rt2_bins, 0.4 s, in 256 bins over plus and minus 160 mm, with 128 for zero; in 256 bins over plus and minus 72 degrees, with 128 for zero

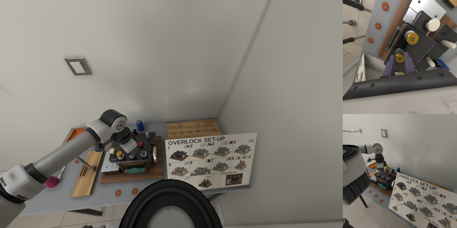R 511 187 187, 0 0 -100, 67 74 -1, 23. Base. Camera 250 -1 715, 69 -1 -72, -1 -100 0

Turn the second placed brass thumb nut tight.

0 128 128 128 129 128 44 255 128 128 128
